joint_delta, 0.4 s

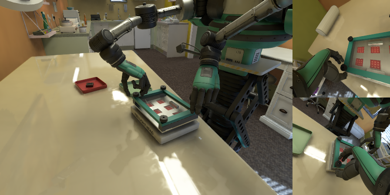R joints 83 22 -92 56 -63 99 59, 489 -114 99, 1 0 -100, -90 43 0, 37, tips 15 21 124, 24 73 125, 6 73 125, -10 40 66, -21 39 59. L joints 112 23 -128 128 -120 84 -36, 371 88 95, -1 0 -100, -83 -56 1, 37, tips 15 -21 124, 23 -73 125, 7 -73 125, -10 -40 66, -22 -40 59. Torso joints 306. Base. Camera 780 372 380, -51 -72 -47, -82 58 1

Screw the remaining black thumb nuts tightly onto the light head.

R511435470445449579327499t500500500i500499500m500499500r500500500l500500500 Lt500500500i500501500m500500500l501501501 B500500500
